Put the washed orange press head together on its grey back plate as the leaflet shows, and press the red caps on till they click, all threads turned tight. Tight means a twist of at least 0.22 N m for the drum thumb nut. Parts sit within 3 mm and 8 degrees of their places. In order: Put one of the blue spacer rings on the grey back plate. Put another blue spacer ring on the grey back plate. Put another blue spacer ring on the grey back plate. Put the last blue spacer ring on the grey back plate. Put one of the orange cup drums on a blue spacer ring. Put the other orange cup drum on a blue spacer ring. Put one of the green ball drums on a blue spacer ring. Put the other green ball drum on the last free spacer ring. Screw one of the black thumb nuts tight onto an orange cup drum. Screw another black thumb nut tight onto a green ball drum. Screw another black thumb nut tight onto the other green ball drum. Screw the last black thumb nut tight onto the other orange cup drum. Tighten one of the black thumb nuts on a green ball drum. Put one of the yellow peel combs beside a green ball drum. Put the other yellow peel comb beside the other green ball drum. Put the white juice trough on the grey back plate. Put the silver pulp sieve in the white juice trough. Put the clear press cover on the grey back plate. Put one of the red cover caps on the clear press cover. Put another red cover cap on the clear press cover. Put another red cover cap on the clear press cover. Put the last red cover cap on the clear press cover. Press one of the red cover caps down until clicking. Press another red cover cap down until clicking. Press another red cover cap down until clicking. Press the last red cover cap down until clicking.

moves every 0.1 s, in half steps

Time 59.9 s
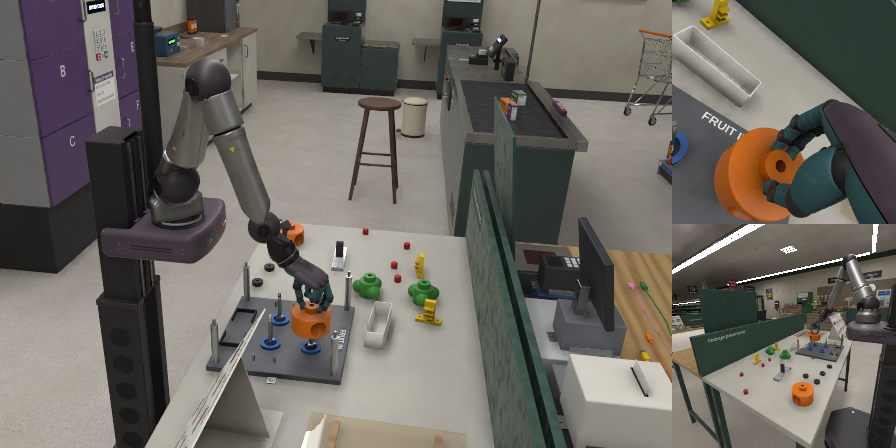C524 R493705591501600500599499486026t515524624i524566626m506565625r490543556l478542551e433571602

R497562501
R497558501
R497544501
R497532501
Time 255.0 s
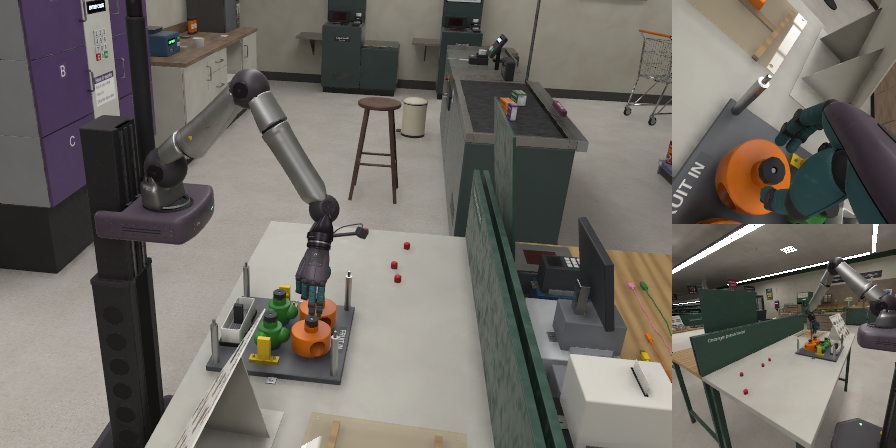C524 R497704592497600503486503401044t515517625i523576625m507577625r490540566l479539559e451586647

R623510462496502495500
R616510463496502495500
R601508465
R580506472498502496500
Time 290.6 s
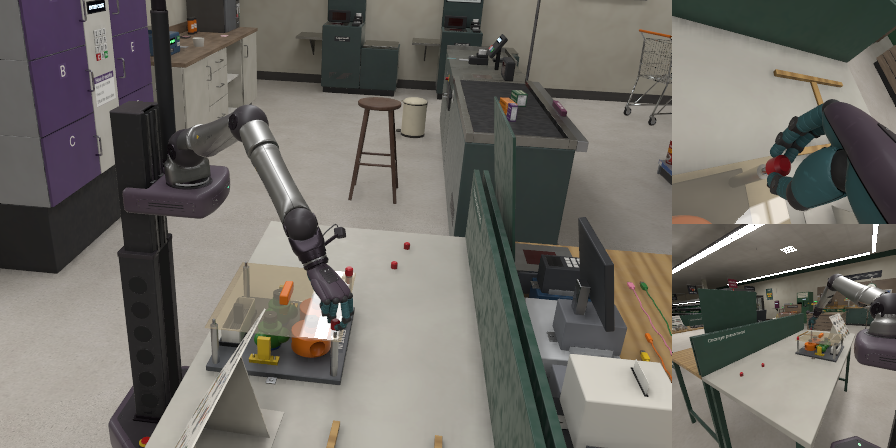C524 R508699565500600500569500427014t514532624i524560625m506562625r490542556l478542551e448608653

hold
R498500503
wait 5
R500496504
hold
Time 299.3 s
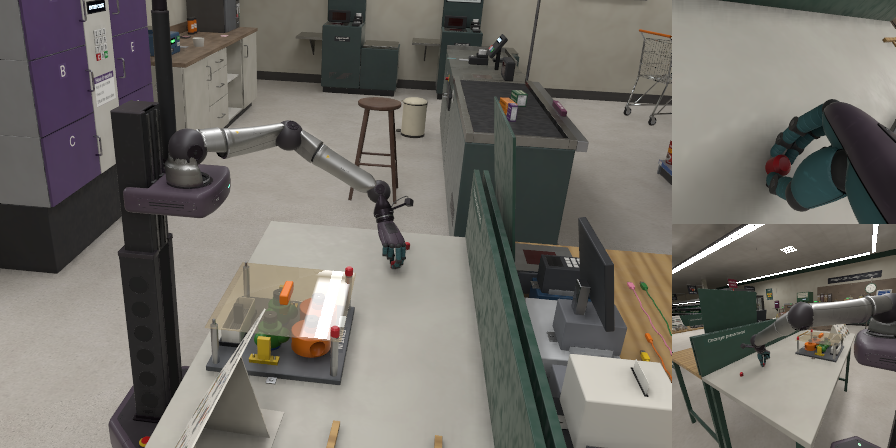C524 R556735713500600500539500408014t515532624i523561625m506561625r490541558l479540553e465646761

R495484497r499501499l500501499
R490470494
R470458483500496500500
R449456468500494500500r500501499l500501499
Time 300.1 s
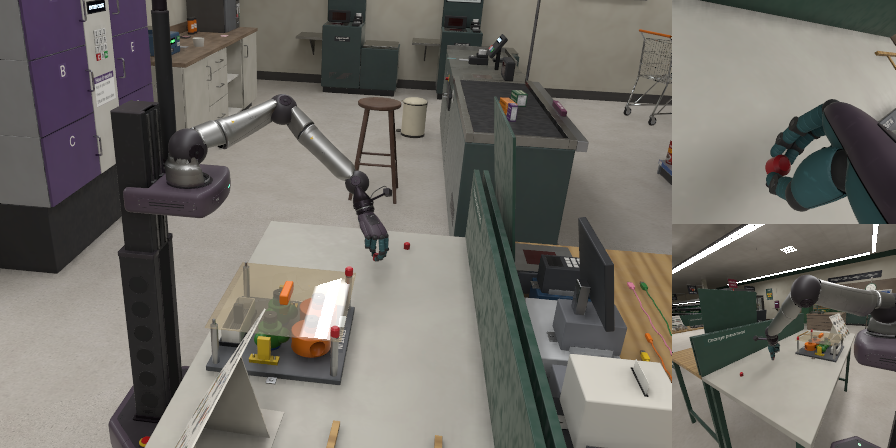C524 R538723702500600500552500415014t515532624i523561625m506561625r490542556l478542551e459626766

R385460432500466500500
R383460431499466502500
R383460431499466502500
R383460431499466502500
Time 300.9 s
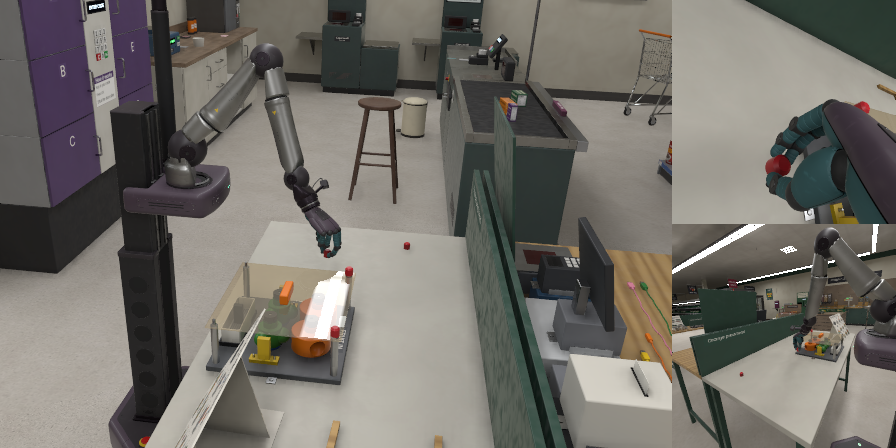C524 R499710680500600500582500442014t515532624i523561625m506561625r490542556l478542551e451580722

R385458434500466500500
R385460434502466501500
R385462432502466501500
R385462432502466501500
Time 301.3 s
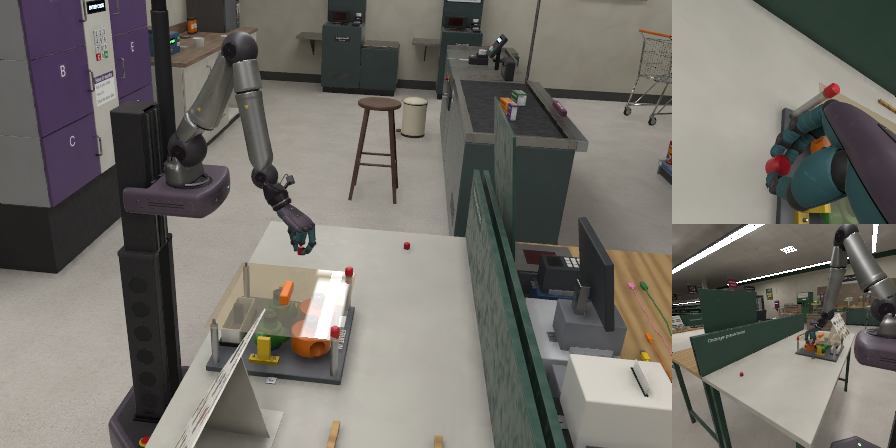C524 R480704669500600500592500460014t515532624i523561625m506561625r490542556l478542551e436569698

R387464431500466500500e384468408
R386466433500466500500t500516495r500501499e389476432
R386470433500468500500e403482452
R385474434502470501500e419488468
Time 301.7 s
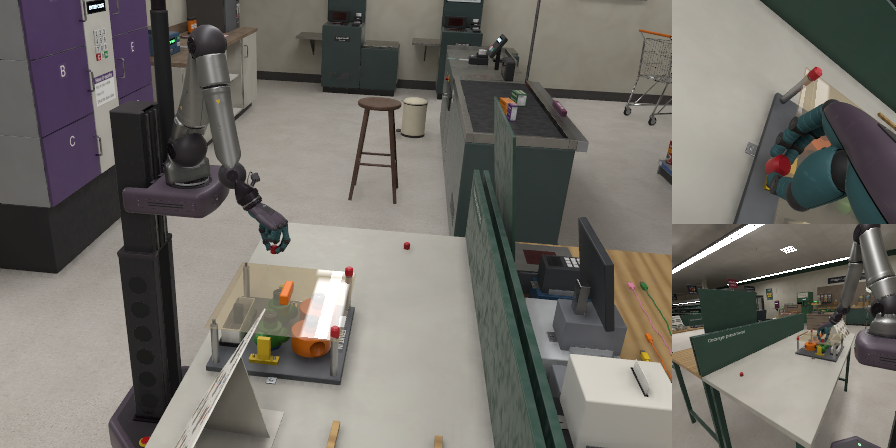C524 R461698657500600499598499478014t515532624i523560625m506561625r490543556l478542551e417564685

R393482441502476501500
R405492448501482503500
R431508463
R457522478
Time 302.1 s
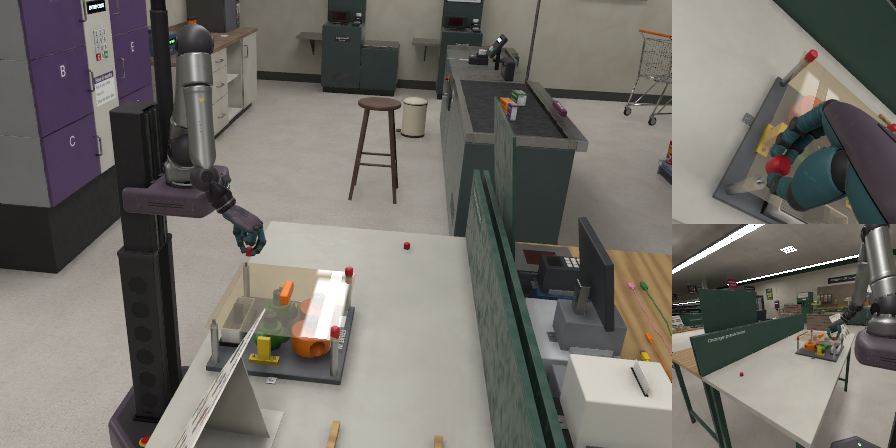C524 R446697649500600500599500488014t515532624i523560625m506561625r490543556l478542551e409563681

R480522491
R493514496
R498504499500500500500
hold
hold
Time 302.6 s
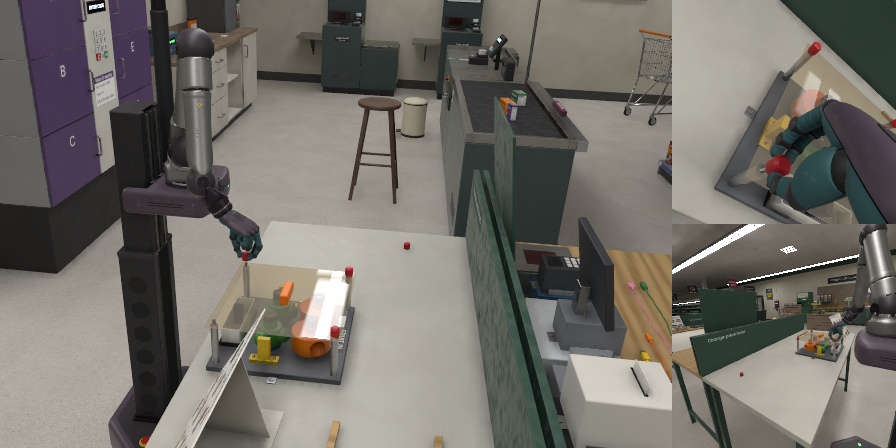C524 R445699648499600500599501488014t515532624i523560625m506561625r490543556l478542551e410565678

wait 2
R499500502
R501500503
hold
R501500503
hold
Rt502516495
hold
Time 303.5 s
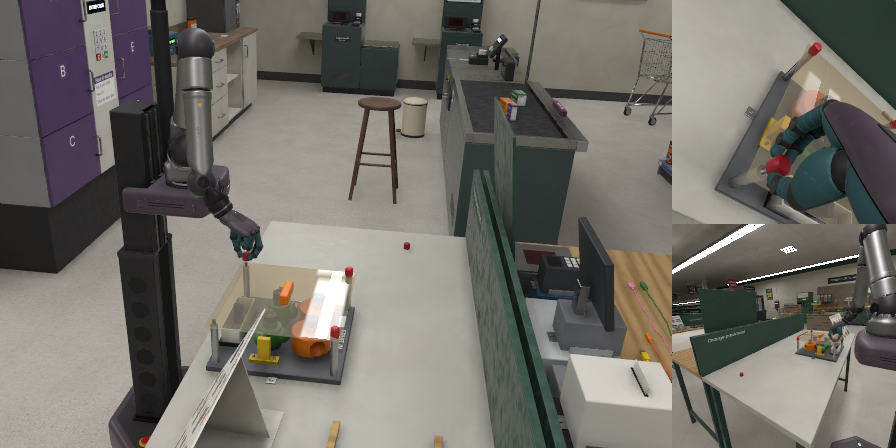C524 R445699649500600500599500488014t515532624i523560625m506561625r490543556l478542551e410565678

hold
R497504501503500499500
R497508501504500500500
R497512501
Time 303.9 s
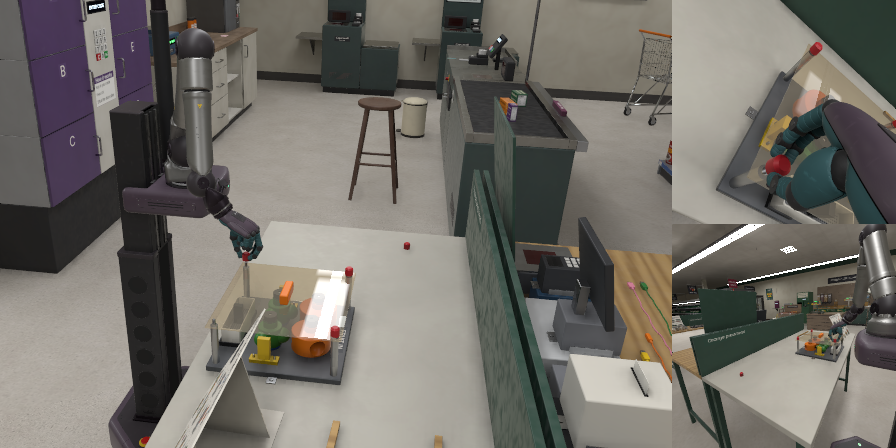C524 R445700649500600501599501488014t515532624i523561625m506561625r490543556l478542551e411566677

R497514501
R497516501
R500516500
R500514500
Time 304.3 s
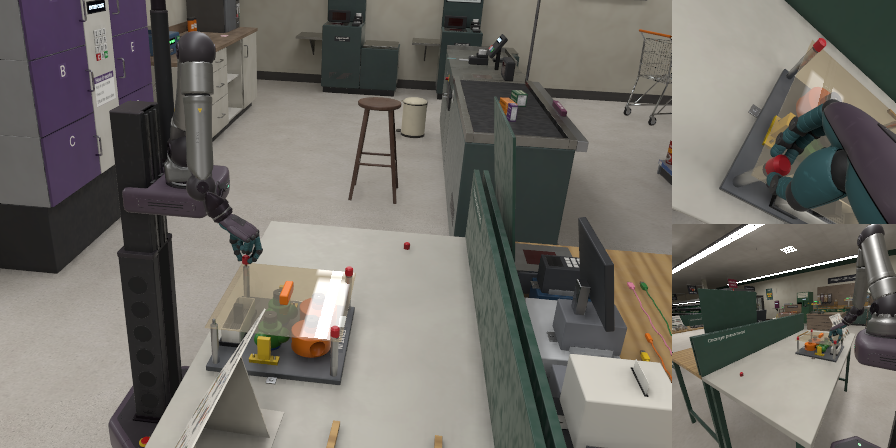C524 R445703649499600502599501488014t515532624i523561625m506561625r490543556l478542551e412567674

R500510500
hold
hold
hold
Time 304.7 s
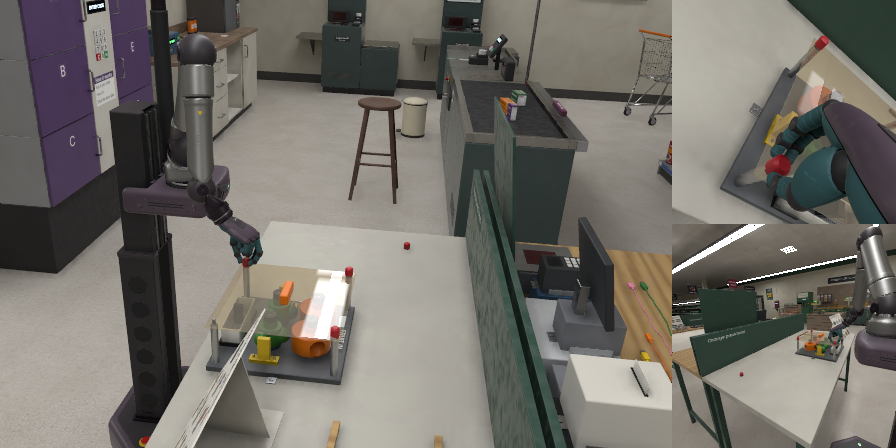C524 R445704649499600502599501488014t515532624i523561625m506561625r490543556l478542551e413568672

Rt501513496i499493498m500493497
R499500502500498500500t500505499i500497499m500497499
Rt500499500i500501500m500501500
R497500501500500500500t500497500i500503500m500503500
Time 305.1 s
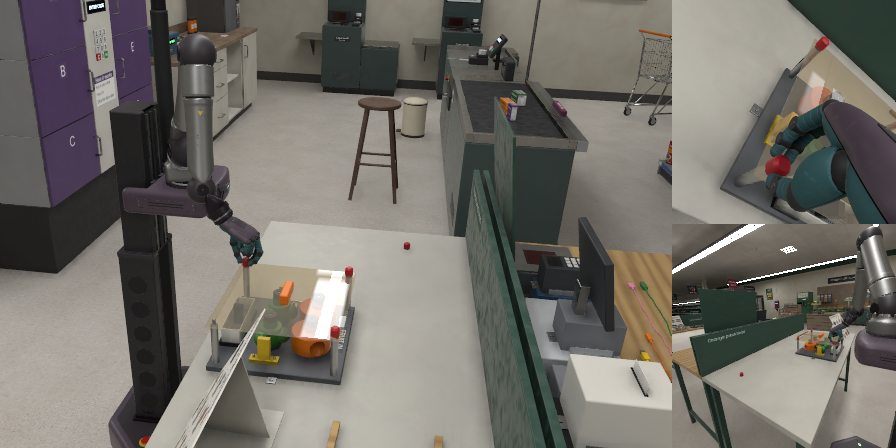C524 R445704649499600502599501489016t515530624i524561625m506561625r490543556l478542551e413568672

R497500501t500496500i500505500m500505500
R499496502500500500500t500486500i500515500m500515500r500499502l500500502
R504480505t500489500i500513500m500513500r500498506l500499504
R512464511500500500500i500508500m500508500r500499504l501497505
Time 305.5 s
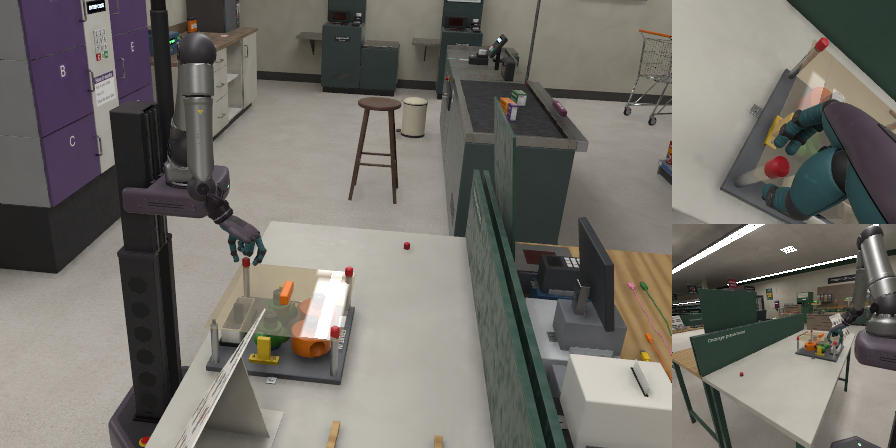C524 R445702649499600502599501489042t515519624i524575625m506576625r490541559l478541554e412568673

R531458530i500502500r500499507l501498505
R556464551l500500503
R580480569500498500500r500499505l500500503
R595492580500496500500r500500502
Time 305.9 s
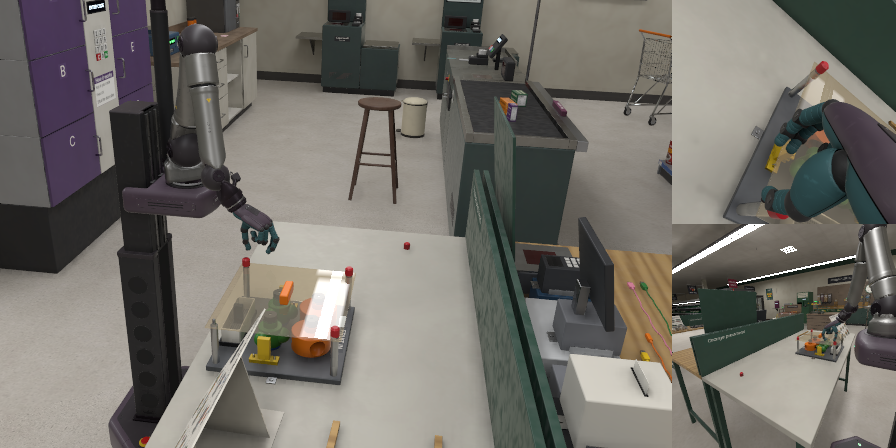C524 R455697657499600502599501489043t515517624i524576625m506576625r490540565l478540558e412563682

R603504586
R603512589498496499500
R605516590498496499500
R603520589498494499500
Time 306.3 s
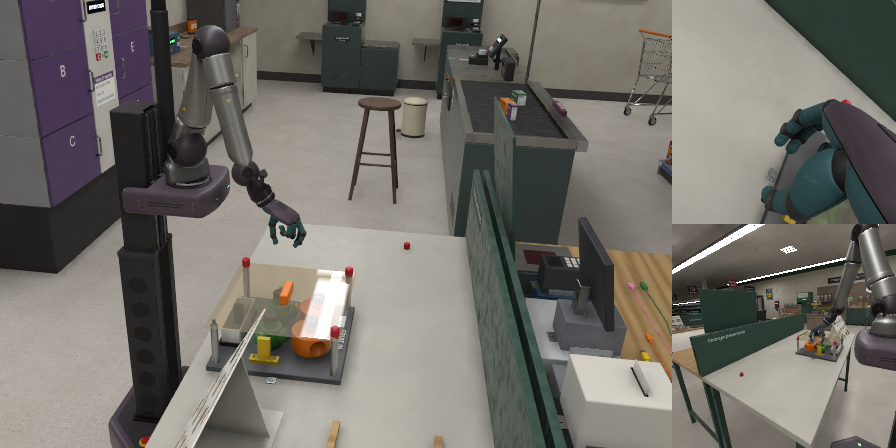C524 R473699672499600501600501491043t515517624i524576625m506576625r490540566l478539559e419564686

R603520589
R602524588501496498500
R603524586501496498500
R603524586501496498500
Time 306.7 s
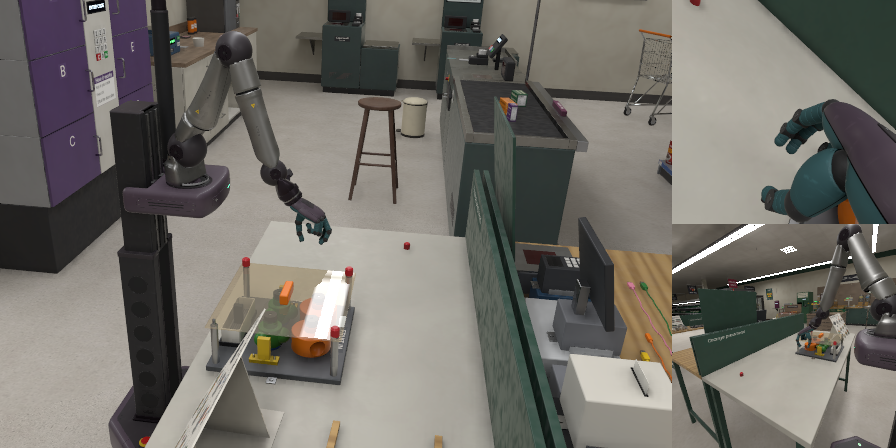C524 R491703687499600501600501494043t515517624i524576625m506576625r490540566l478539559e433568693

R604524587498496499500
R603522586498496499500
R602522588498494499500
R603522586
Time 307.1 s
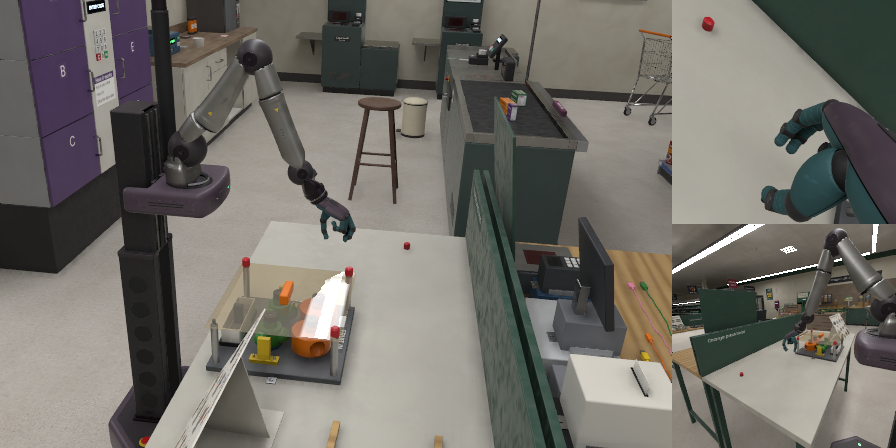C524 R509708702499600501600501497043t515517624i524576625m506576625r490540566l478539559e446574703

R603524586501494498500
R603524586
R603524586501496498500
R603524586499496497500
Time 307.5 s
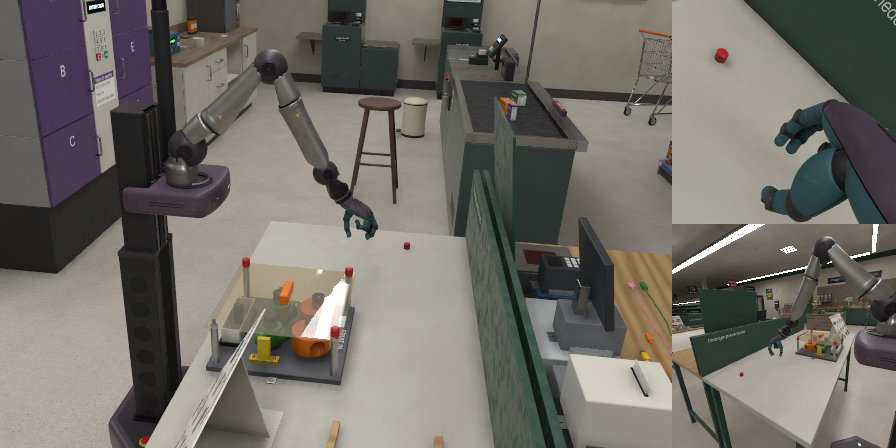C524 R528712716499600501600501500043t515517624i524576625m506576625r490540566l478539559e455582714

R603524586499494497500
R601524585
R601524585498496499500
R601526585498496499500
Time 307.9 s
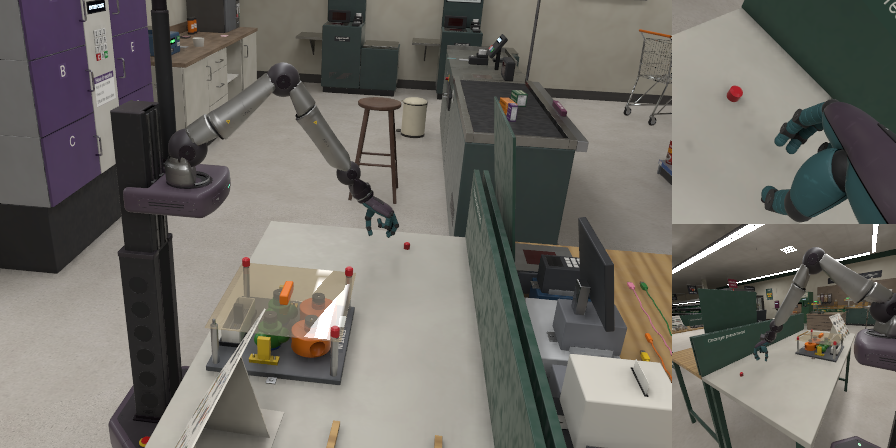C524 R543716729499600500600501502043t515517624i524576625m506576625r490540566l478539559e463593723

R601528585501494498500
R600532583
R592534576501496498500
R580536569
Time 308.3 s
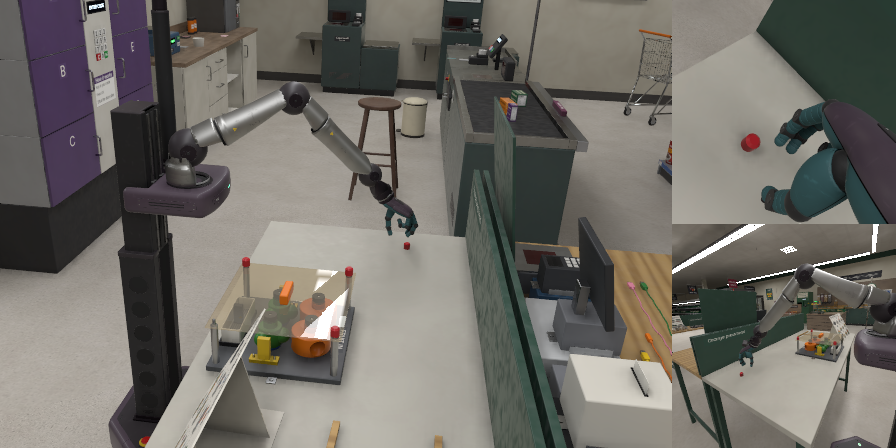C524 R563722745499600500600501505043t515517624i524576625m506576625r490540566l478539559e471608730

R559538550
R536538530
R517528514
hold
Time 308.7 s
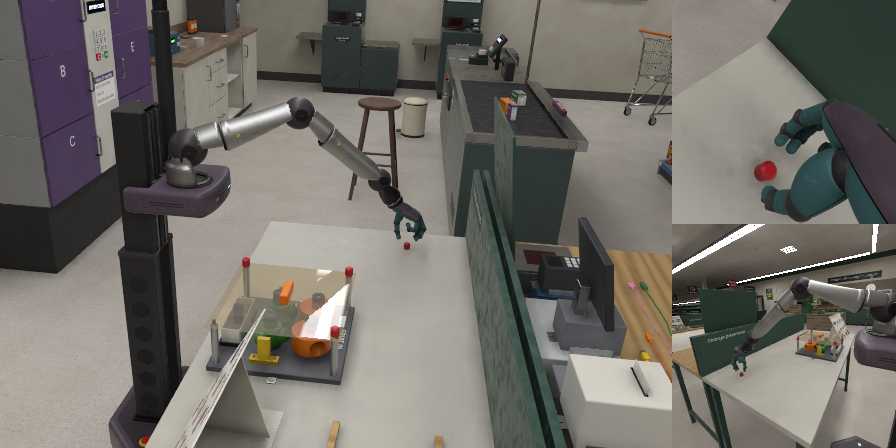C524 R569728750499600500600501506043t515517624i524576625m506576625r490540566l478539559e475620733

hold
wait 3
R496498495
hold
hold
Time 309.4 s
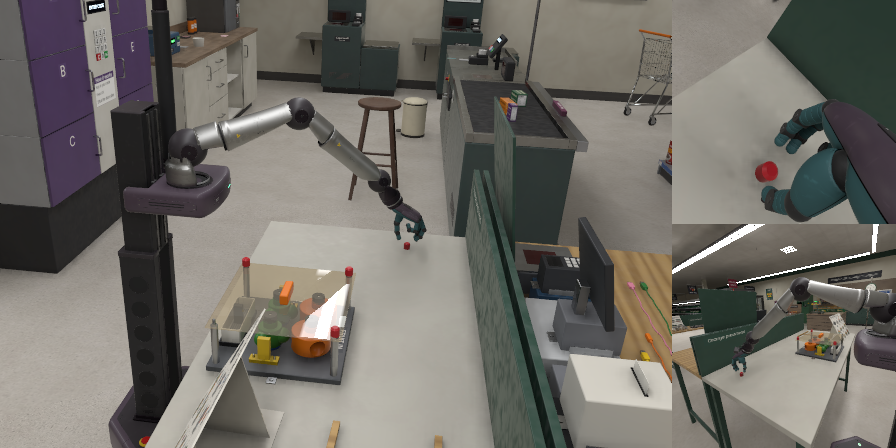C524 R569729751500600500600500506043t515517624i524576625m506576625r490540566l478539559e475620733

hold
hold
R498512496t500505500i500495500m500495500
R498526496500498500500
R498534496t500505500i500495500m500495500
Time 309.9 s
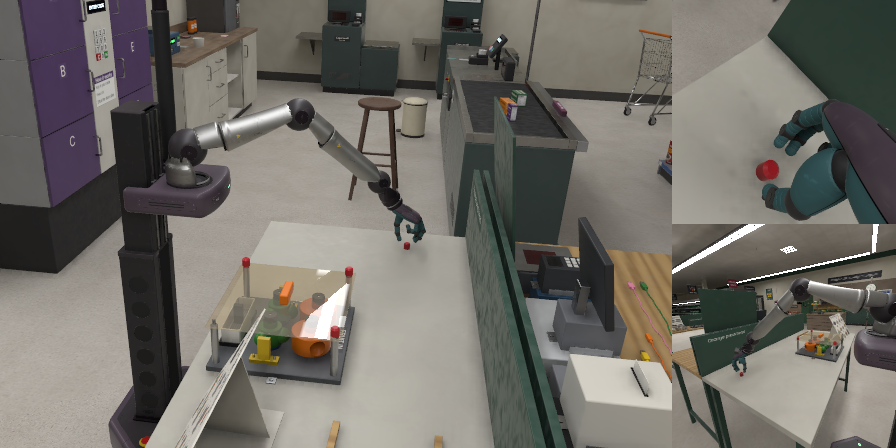C524 R569731750500600500600500506036t515521624i524572625m506572625r490540566l478539559e475622733

R498532499500500500500t500504500i500495500m500495500
R498520499t500504500i500495500m500495500
R498512499t500504500i500495500m500495500
Rt500504500i500495500m500495500
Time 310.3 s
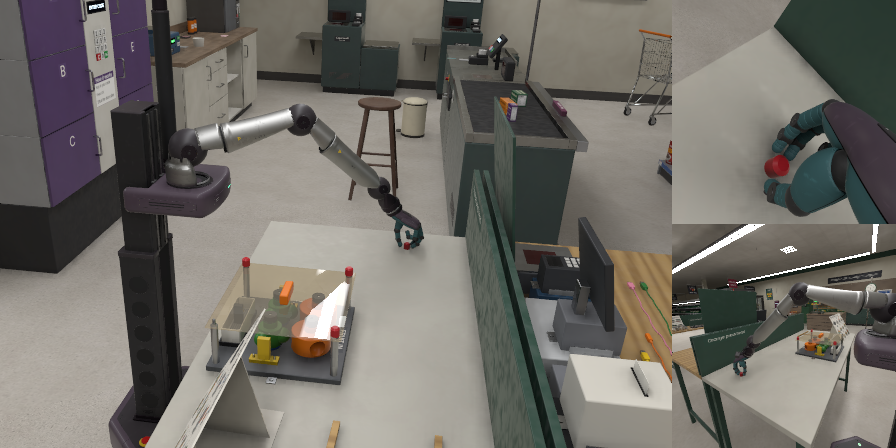C524 R569735750499600500600501506026t515525624i524566625m506566625r490540566l478539559e476625734

Rt500504500i500495500m500495500
Rt500505500i500495500m500495500
R497498498t500505500i500495500m500495500
Rt500500499i500495500m500495500
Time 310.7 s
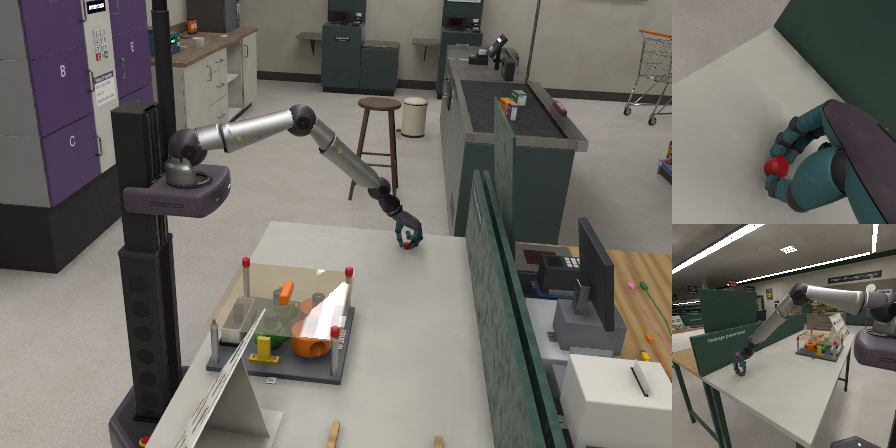C524 R570735750500600500600500506017t515529625i524561626m506561626r490540566l478539559e476626734

Rt500504499i500498499m500498499
Rt501512497i499497498m500496497r500500498l501500499
Rt502519495i499495498m500494497r500500497l501500497
R498488499t502519494i498493497m500493496
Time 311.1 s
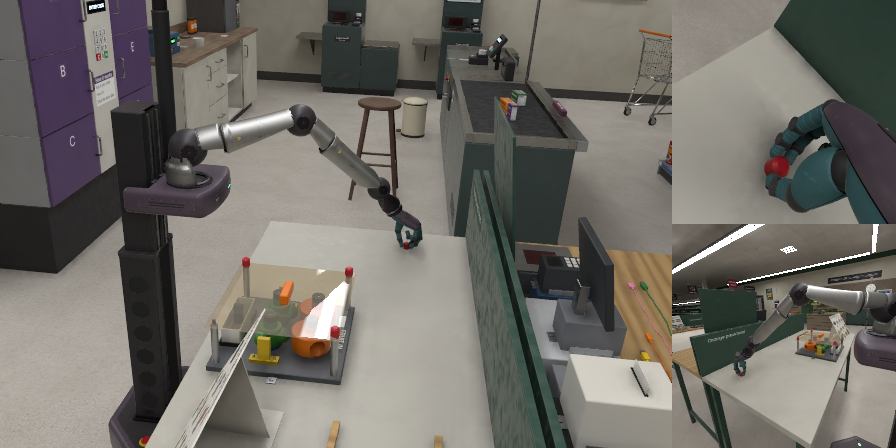C524 R569735750500600500600500506015t515530624i524560625m506560625r490540564l479539558e476626734

R497472498i498492497m500491496r500500497
R493450492t501516495i498491497r500500497l500500498
R484430479500502500500l500501498
R470418460500506500500r500500497l500501498
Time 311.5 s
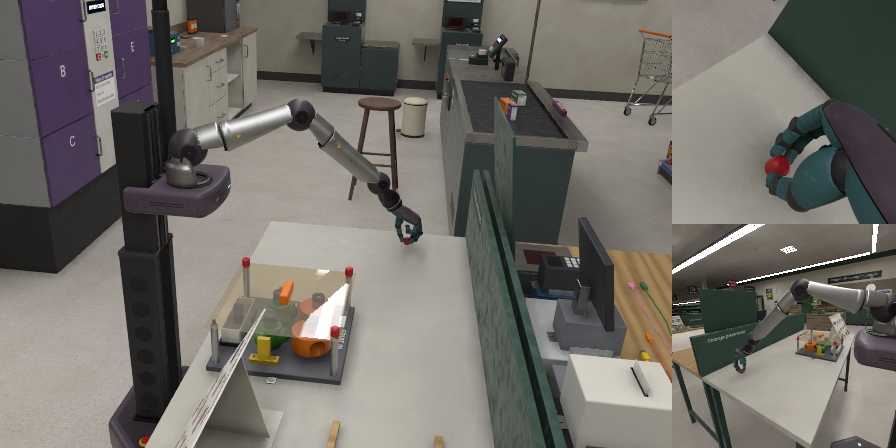C524 R569729749500600500600500506014t515531624i523560625m507560625r490540561l479540555e475620733

R452416438500510500500
R437422418500514500500r500501497l500501498
R427434403500518500500
R422446395500522500500
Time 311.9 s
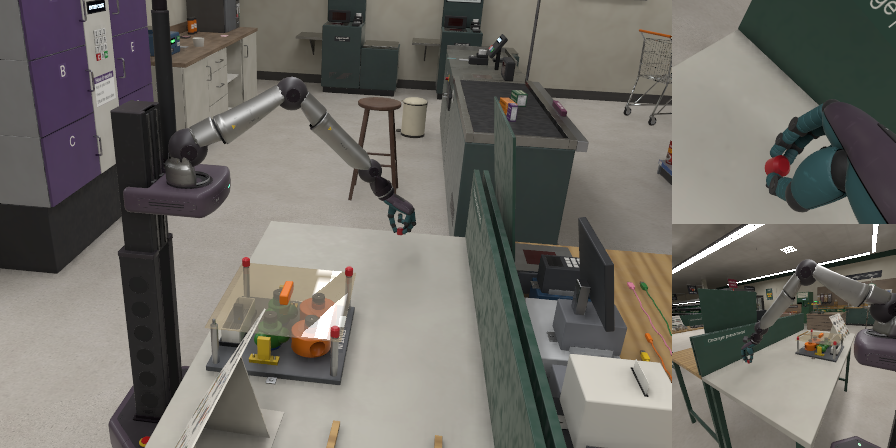C524 R560716737500600500600500498014t515531624i523560625m507560625r490541558l478541553e468602730

R419458392500522500500r499501498l500501498
R418466391500524500500
R417470388499524502500
R415474387499524502500r500502499
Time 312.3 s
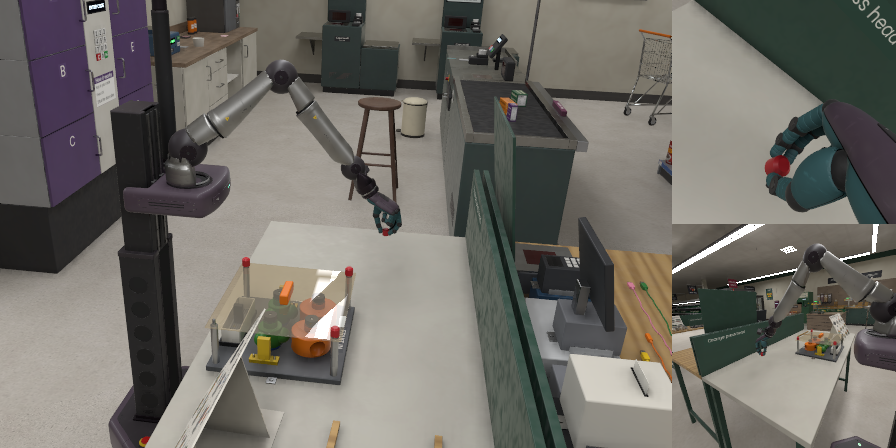C524 R548710721501600500599499486014t515531624i523560625m507560625r490542556l478542551e461590726

R414476389499524502500
R415480387500524500500
R415480387500524500500
R415480387500524500500
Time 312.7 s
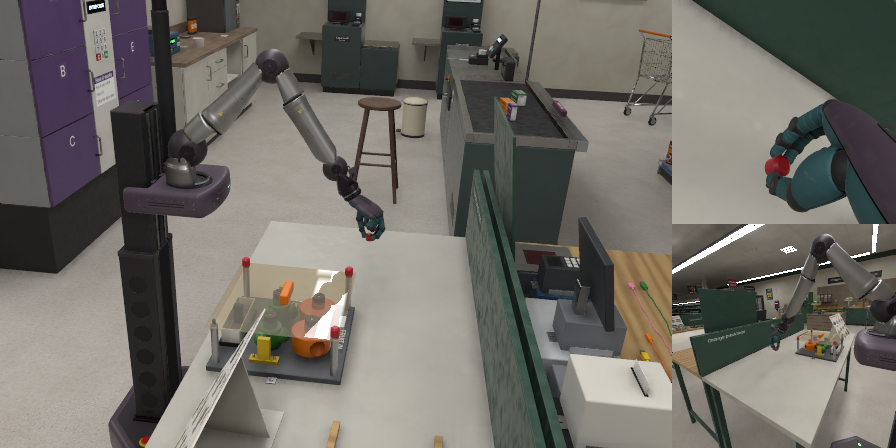C524 R532706700500600500596500471014t515531624i523560625m507560625r490543555l478542551e455583721

R414480389500524500500
R415480387500524500500
R415480387501522503500
R417480388501522503500
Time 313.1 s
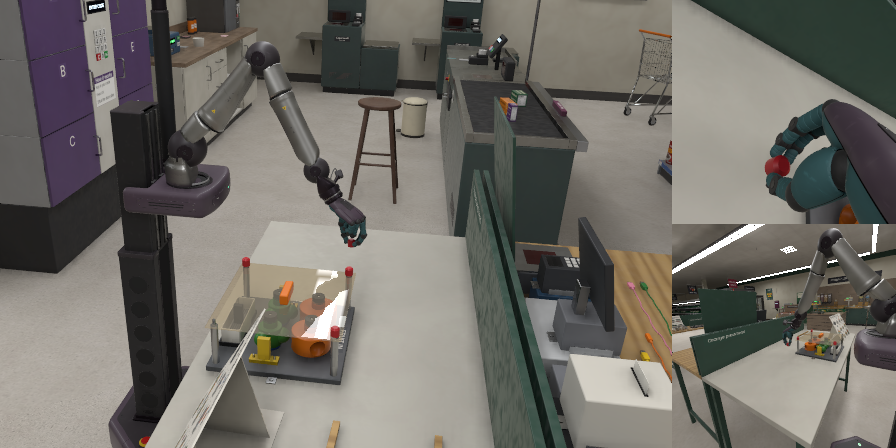C524 R519703684501600500591499459014t515531624i523560625m507560625r490543555l478542551e449576712

R417480388500524500500
R414480389500524500500
R414480389500524500500
R414480389500524500500
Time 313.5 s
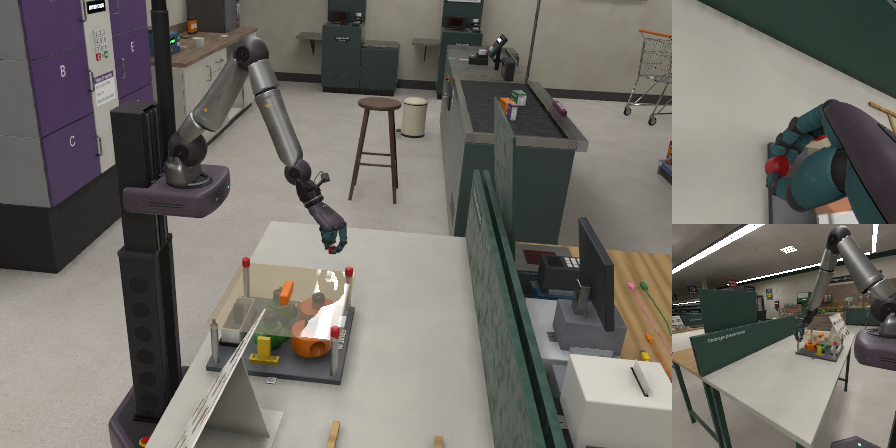C524 R503699662500600500584500445014t515531624i523560625m507560625r490543555l478542551e442572702

R414482389499524502500
R417480388499524502500
R416480390500524500500
R416480390500524500500
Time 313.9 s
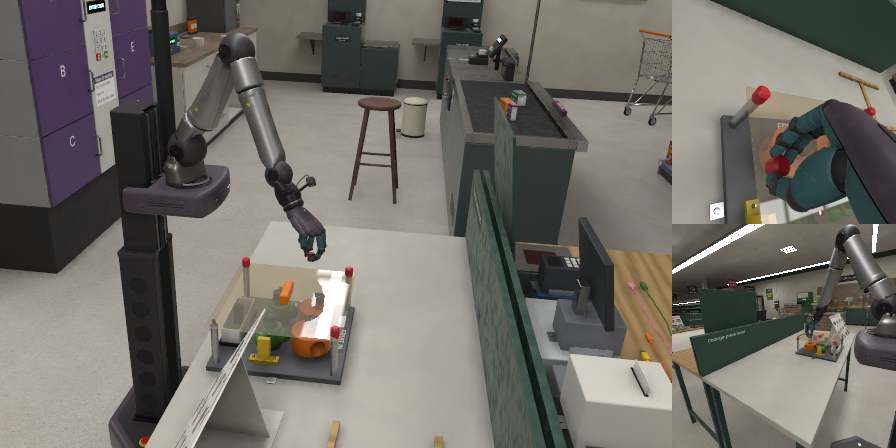C524 R489696643500600500575500434014t515531624i523560625m507560625r490543555l478542551e434569692

R414480389500524500500
R415480387500524500500
R415480387500524500500
R414480389500524500500
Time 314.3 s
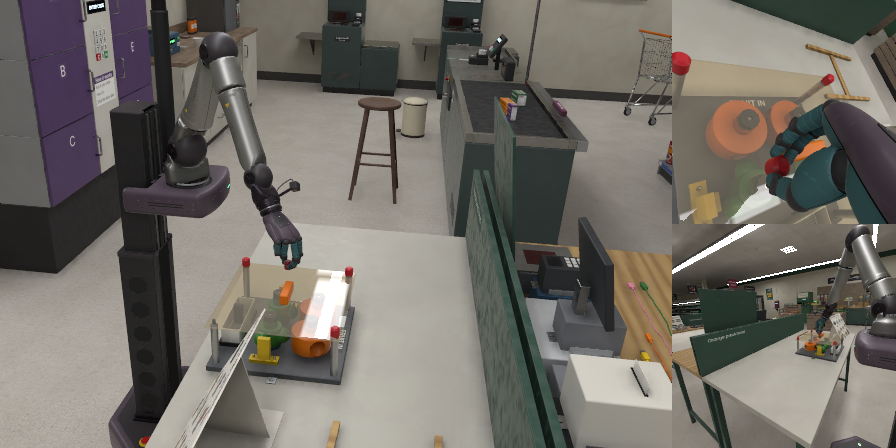C524 R474693624500600501565501424014t515531624i523560625m507560625r490543555l478542551e424568681

R416480390498522499500
R416480390498522499500
R414482389497524501500
R414486389500524500500
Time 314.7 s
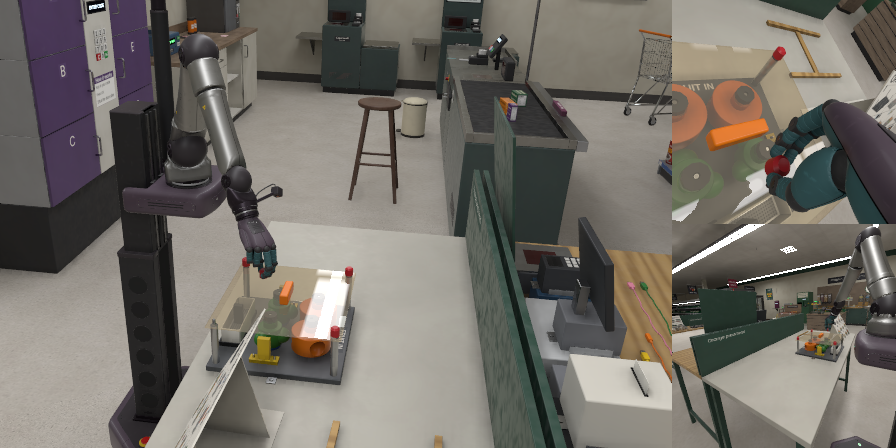C524 R460690605500600500554500416014t515531624i523560625m507560625r490543555l478542551e413568672

R413492390500524500500
R414498389500520500500
R416504390500518500500e435534437
R423518401500514500500i499492498e438540435
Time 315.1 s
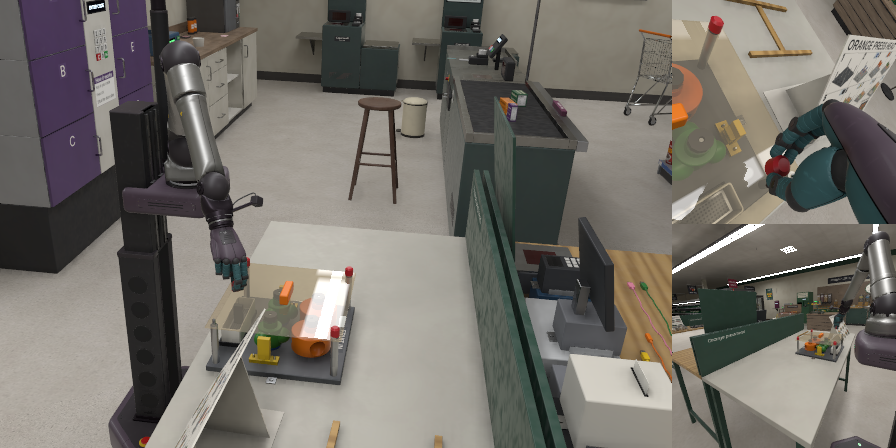C524 R446689586500600500543500410014t515531624i523560625m507560625r490543555l478542551e402572662

R433532416
R451544440
R472550465497502501500
R487542486
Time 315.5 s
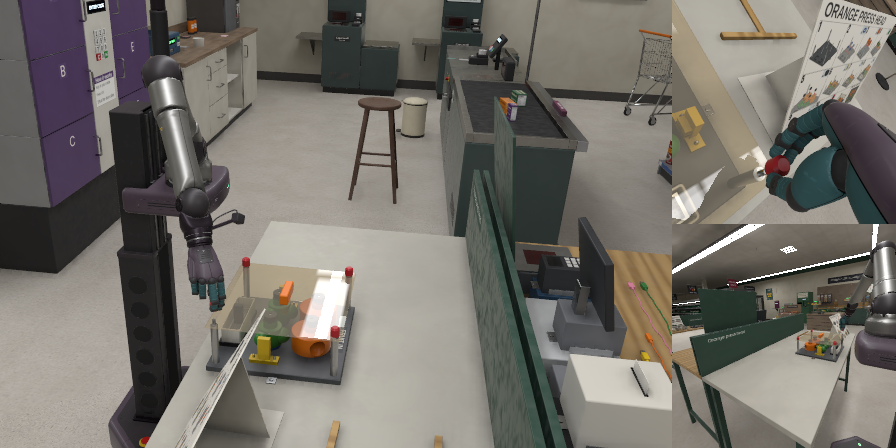C524 R436696574500600501540501408014t515531624i524560625m507560625r490543555l478542551e395580652

hold
R499508502
hold
hold
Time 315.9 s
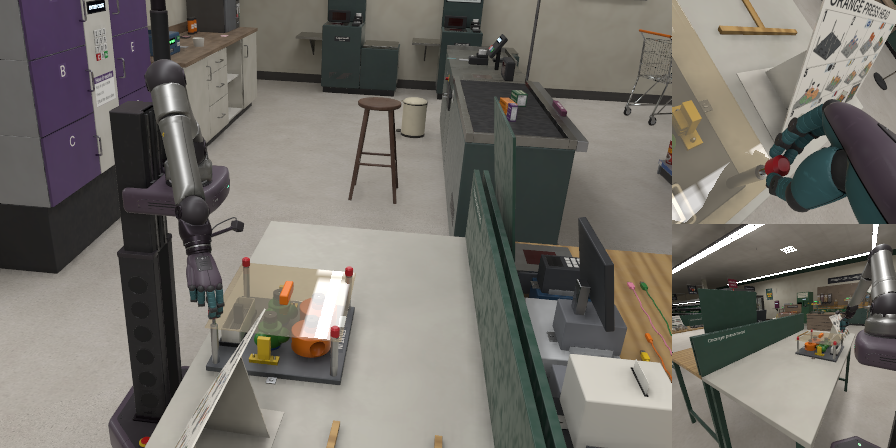C524 R436699574500600500539500408014t515531624i524560625m507560625r490543555l478542551e397581651

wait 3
R500498504
R500498507
hold
hold
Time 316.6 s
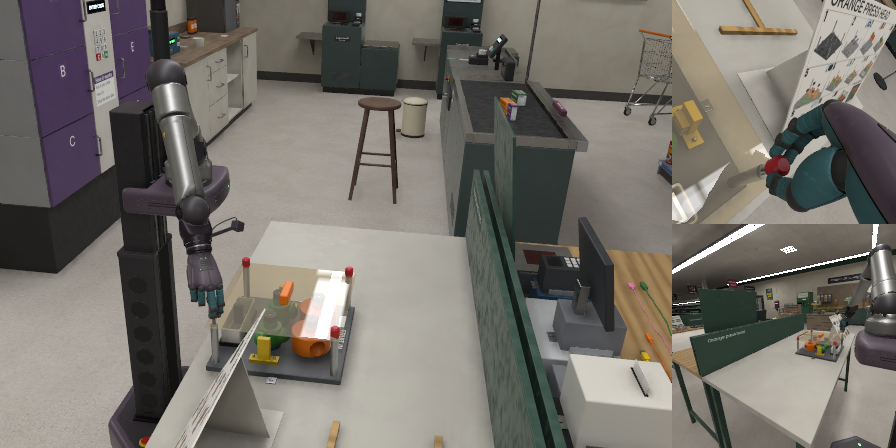C524 R436699574500600500539500408014t515531624i524560625m507560625r490543555l478542551e398581651

hold
R499502502504500498500
R499506502505500496500
R499512502
